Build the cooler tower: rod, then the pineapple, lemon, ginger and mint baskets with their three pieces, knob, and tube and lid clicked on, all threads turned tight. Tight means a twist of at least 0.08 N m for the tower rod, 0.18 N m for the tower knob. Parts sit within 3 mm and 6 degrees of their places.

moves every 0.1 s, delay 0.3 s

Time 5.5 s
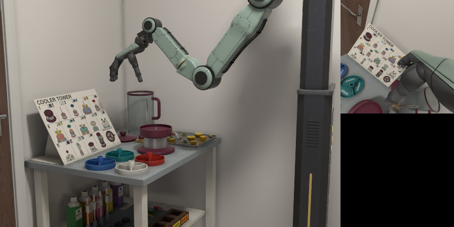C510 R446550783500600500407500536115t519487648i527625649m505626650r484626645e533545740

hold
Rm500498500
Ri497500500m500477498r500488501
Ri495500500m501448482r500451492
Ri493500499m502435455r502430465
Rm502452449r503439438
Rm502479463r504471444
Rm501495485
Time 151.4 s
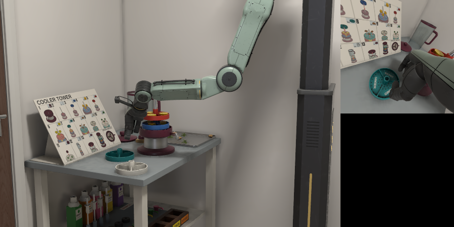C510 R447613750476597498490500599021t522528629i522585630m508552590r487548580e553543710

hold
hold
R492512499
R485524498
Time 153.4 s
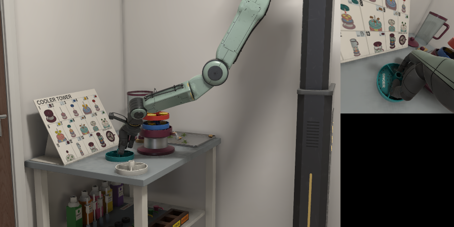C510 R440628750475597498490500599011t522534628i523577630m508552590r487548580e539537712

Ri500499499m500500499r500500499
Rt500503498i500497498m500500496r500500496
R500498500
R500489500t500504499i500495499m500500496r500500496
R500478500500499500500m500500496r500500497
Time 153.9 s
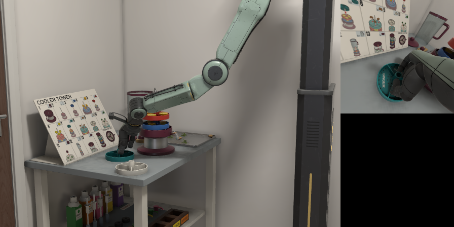C510 R440628750475597498490500599009t522535629i524575630m508552589r487548579e539537712

R502467502500497500500m500500496r500500497
R505461504500496500500m500500496r500500497
R508457507500494500500t501505498i501495498m500500496r500501497
R510456509500492500500
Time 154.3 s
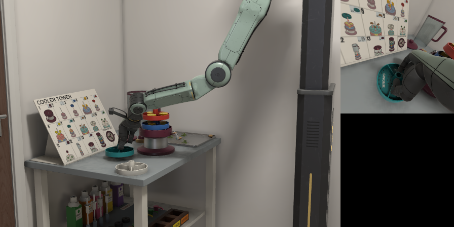C510 R440621750475597497489500599008t522536628i524574630m508552583r487549574e542539711

R512455511499491500500m500500497r500501497
R513453512499491500500
R514452513500490500500m500501497r500501497
R515453513500489500500
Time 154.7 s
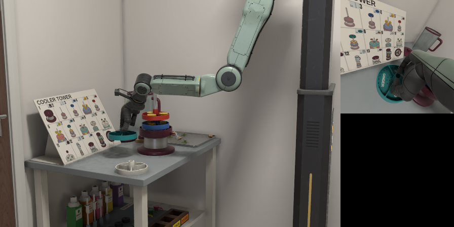C510 R444602753475597495478500598007t522536628i524573630m508552579r487549571e553543712

R516454513500489500500
R516453514500489500500t500504499r500501499
R518454514500489500500
R519455515500489500500
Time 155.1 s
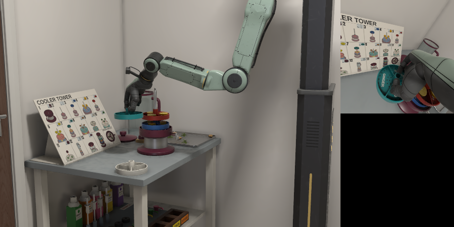C510 R451581758476597490463500593007t523537628i524573630m508553576r486550568e560545713

R522457516500490499500
R525460518500491499500
R531472523499491500500
R536485528499492500500
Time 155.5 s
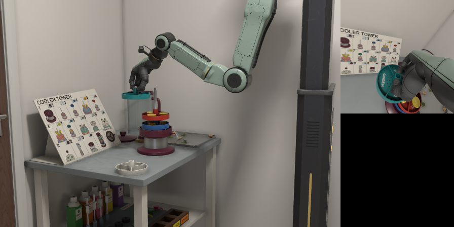C510 R459560765477597487448500585008t522536629i524573630m508553576r486551567e562545716

R532498526500494499500
R524507521500497499500
R513509512500499500500
hold
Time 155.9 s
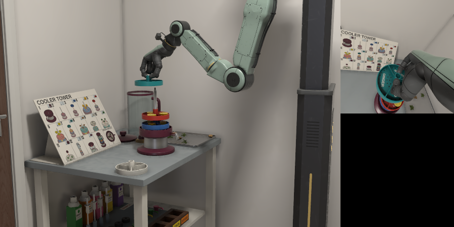C510 R474550775479596484437500578008t522536629i524573630m508553576r486551567e564545721

R500501500
hold
R500500500
hold
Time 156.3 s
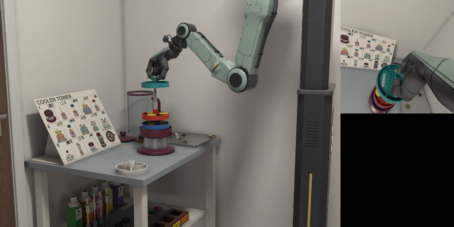C510 R478552779480596483436500577008t522536629i524573630m508553576r486551567e567546722

hold
R500501500501500501500
R499501500502500502500
R500501500
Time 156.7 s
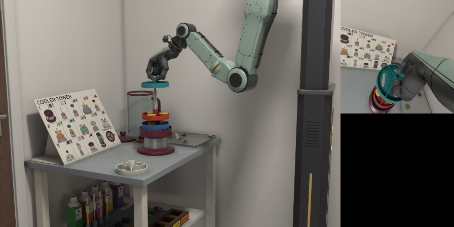C510 R478552780480597483436500577008t522536629i524573630m508553576r486551567e567546722

R500503500500500501500
R500504501
R500504500
R500504500
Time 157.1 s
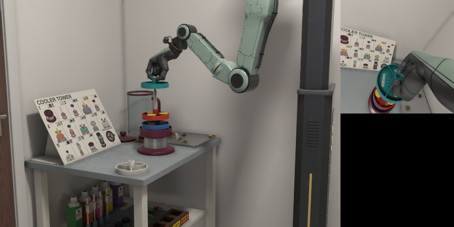C510 R478553780478596485436497577008t522536629i524573630m508553576r486551567e568546721

R500505500
R500505500
R500504500
R500504500
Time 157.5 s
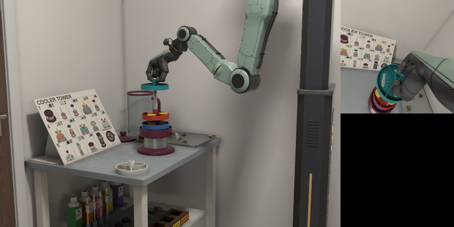C510 R478555780478596485436497577008t522536629i524573630m508553576r486551567e569546720

R500504500
R500504499
R500504500
R500503500
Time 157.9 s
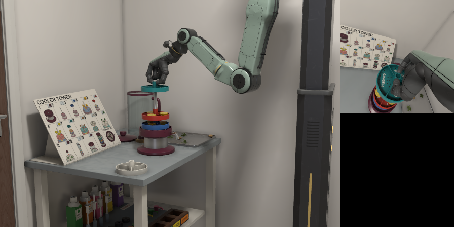C510 R478557780478596485436497577008t522536629i524573630m508553576r486551567e570546719

hold
hold
R500515500500497500500
R500530500500494500500
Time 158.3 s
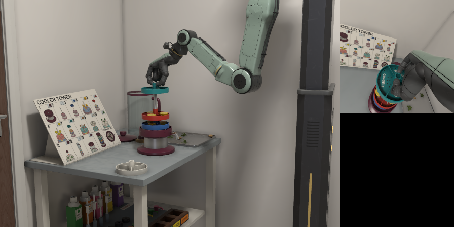C510 R478559780478596485436497577008t522536629i524573630m508553576r486551567e571547719

R500536500500493500500
R500536501501494500500t502505498m500501500
R500528501500496500500
R500516500
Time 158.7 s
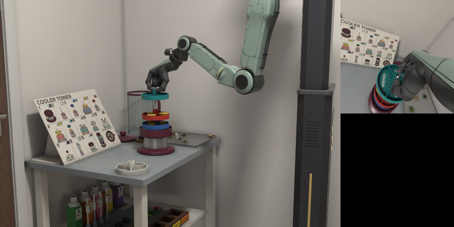C510 R478567780479596483431498572008t522536629i524573630m508553576r486551567e573547717

R500506500
hold
hold
Rt500502499i500498499
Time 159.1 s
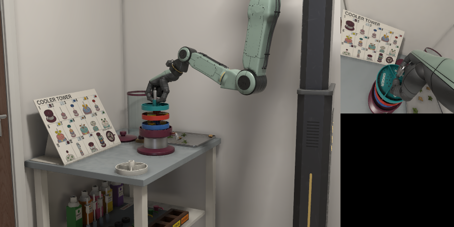C510 R478578780480596482428498569008t524536628i524573630m508554576r486551567e575547716

Rt499500500i500499500
Rt500499500i500501500
R500501500
Rt500498500i500501500
Ri500501500
Rt500494501i499506500m500500501r500500501
Rt500494500i499508500m500499506r500498506
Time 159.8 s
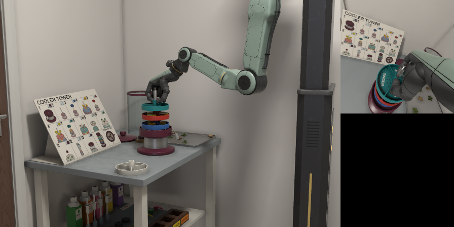C510 R478578780480596482428498569010t524535628i524574630m508554576r486551567e575547716

Rt499496500i499506500m500499507r500497508
Rt499500500m500500507r500497508
R503497503t499502500m500500507r500499506
R509491509m500499506r500500504
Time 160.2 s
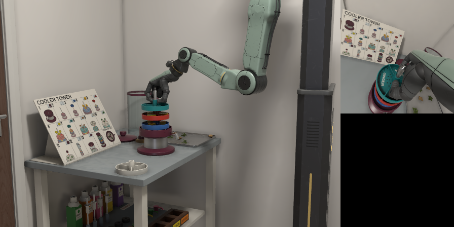C510 R478578780480596482428498569019t523529629i523581630m508554579r487550571e575547716

R514489515501499500500m500499505r500500503
R517492517502499499500r500500502
R521500520503498497500
R526508526504496495500
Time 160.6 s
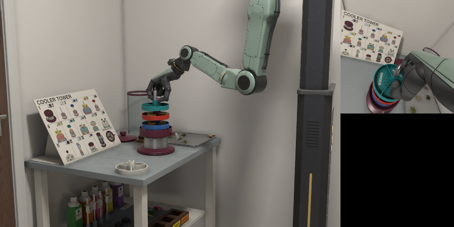C510 R481576782480596482428497569018t522530629i523582630m508553588r487548578e575547716

R530515529506495494500
R532519530507495493500
R533520530508495492500
R533520530510494492500
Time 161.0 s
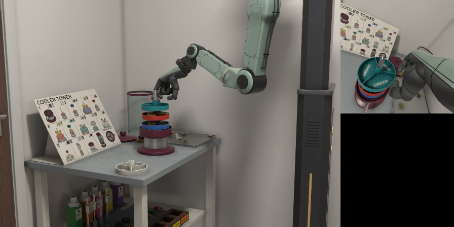C510 R491577793485598487424497565017t522531629i523582630m508553589r487548580e575547719

R532522529510493492500
R531523527510493492500
R530524527511493492500
R530526527511493493500
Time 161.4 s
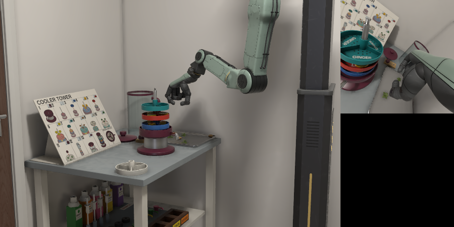C510 R506586807497600499418498557017t522531629i523582630m508553589r487548580e577547721

R531526528511494493500
R531526527512494493500
R530526527512493494500
R530526527511494494500
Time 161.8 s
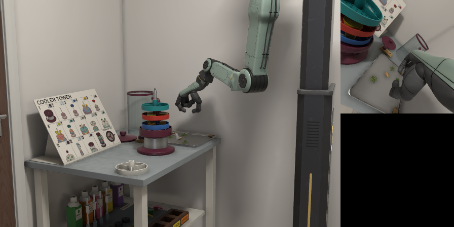C510 R520598821507599515412499548017t522531629i523582630m508553589r487548580e578547722

R530526528510495495500
R530527527510495496500
R526525524509495496500
R521522518506497497500
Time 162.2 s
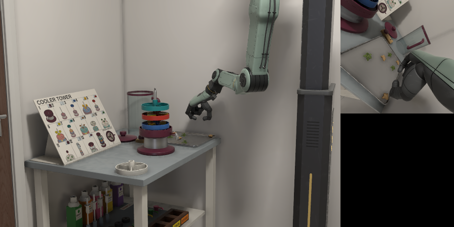C510 R534609834513594532408500539017t522531629i523582630m508553589r487548580e580546725

R513515512504498498500
R505507505
hold
R499500499
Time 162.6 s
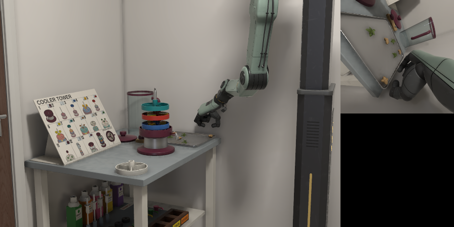C510 R545620845515589543406500533017t522531629i523582630m508553589r487548580e581545732

hold
hold
hold
R500508500
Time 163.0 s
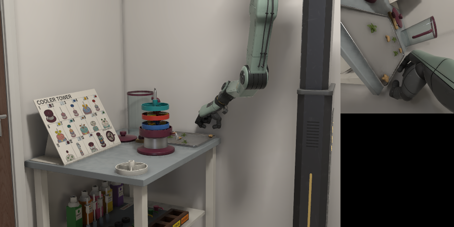C510 R546621845515588544405500532017t522531629i523582630m508553589r487548580e581545733

R500515499
R499516499
R500514500
R500511500
R500508500
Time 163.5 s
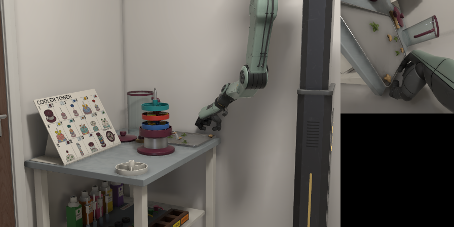C510 R546624845515588544405500533017t522531629i523582630m508553589r487548580e581544734

R499505499
R499503500
R499502500
R498501501
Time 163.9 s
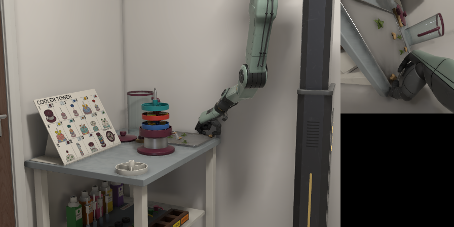C510 R545630845516588544405500533017t522531629i523582630m508553589r487548580e580544736

R496500502
R494500502
R493500502
R492500502
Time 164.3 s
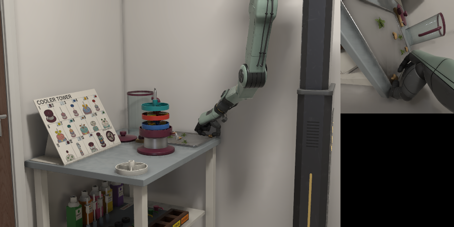C510 R545631845515588544405500532017t522531629i523582630m508553589r487548580e580544737

R492500503
R493500503
R495500502
hold
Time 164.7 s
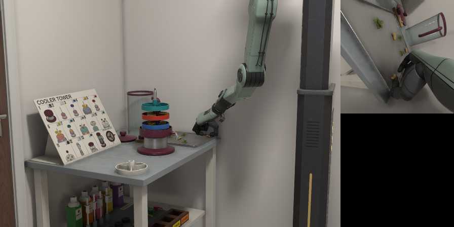C510 R542631846516588544405500532017t522531629i523582630m508553589r487548580e579543738

R502499500
R506499499
R507501499
R506503499
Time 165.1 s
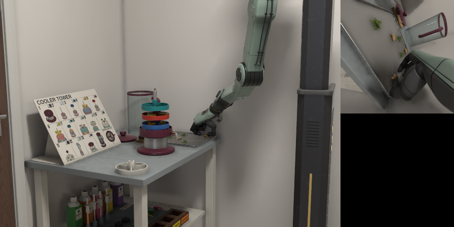C510 R539631847516588544405500533017t522531629i523582630m508553589r487548580e578542740

R504502500
hold
hold
hold
